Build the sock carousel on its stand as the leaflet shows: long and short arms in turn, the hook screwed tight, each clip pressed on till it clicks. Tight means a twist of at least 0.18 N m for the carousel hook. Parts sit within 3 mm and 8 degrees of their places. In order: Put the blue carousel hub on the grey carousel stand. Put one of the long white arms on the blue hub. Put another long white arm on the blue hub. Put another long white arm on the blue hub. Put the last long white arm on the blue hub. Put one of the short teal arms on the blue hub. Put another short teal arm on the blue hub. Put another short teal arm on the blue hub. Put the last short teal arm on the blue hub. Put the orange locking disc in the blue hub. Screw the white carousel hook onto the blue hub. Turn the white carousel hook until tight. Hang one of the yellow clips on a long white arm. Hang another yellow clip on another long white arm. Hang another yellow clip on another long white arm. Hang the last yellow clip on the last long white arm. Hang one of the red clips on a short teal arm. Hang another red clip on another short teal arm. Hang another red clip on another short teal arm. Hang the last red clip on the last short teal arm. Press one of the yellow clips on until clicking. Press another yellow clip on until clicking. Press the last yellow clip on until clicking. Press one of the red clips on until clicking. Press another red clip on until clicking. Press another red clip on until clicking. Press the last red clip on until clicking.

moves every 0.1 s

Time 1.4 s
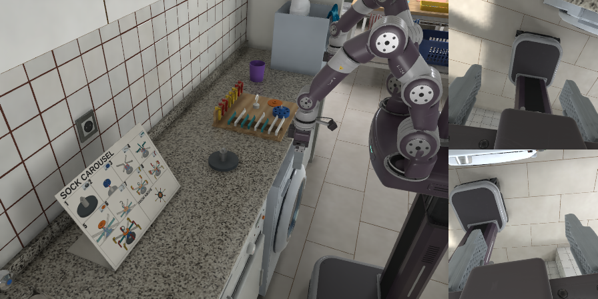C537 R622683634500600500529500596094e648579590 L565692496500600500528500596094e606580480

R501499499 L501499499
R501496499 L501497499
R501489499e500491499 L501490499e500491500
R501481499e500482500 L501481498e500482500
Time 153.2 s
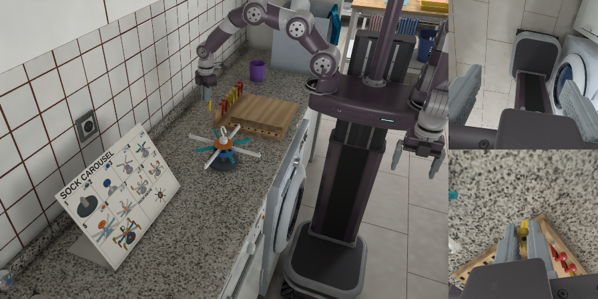C537 R479698610498600499429499571014e531596592 L643677462500600500407500538094e664565500

R486498465500454500500
R486499465500454500500
R486499464500454500500
R486499464500454501500
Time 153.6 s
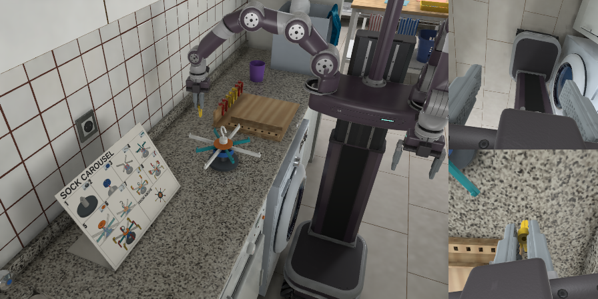C537 R473698594500600499400500507014e527599583 L643677462500600500407500537094e664565500

R487499465500454501500
R487499465500454501500
R486499465500454501500
R487499465500454501500
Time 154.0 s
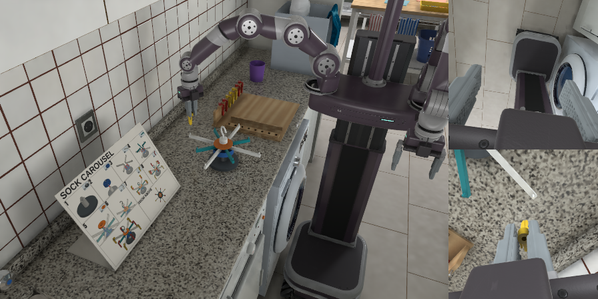C537 R466698578501600499420500440014e523602574 L643677462500600500407500537094e664565500

R488506469500458501500
R491519475499466501500
R494528484499478501500
R498531494
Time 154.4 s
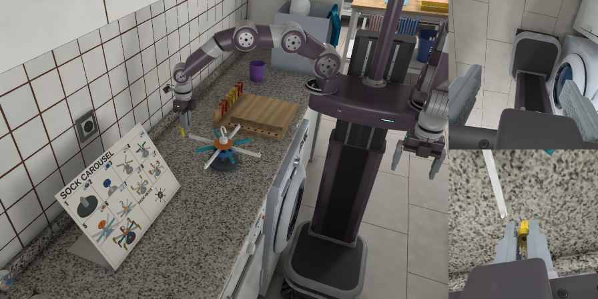C537 R461705567501600500460500408014e519611568 L643677462500600500407500537094e664565500

R501526500
R502518502
R502509502
hold
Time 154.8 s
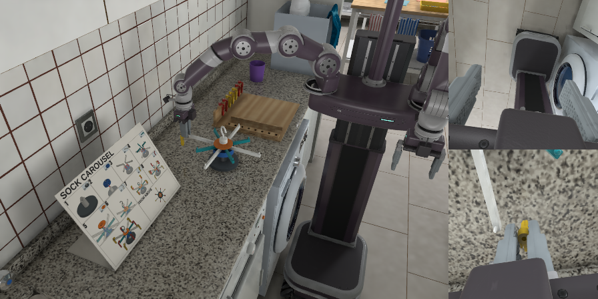C537 R461714567500600499461500408014e518617568 L643677462500600500407500537094e664565500

R502499501
hold
hold
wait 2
R502498501
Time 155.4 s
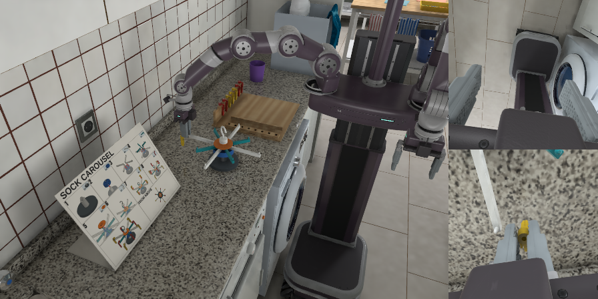C537 R461714567500600499461499408014e518617568 L643677462500600500407500537094e664565500

hold
hold
hold
R504499508500501500500
R510500520500504500500
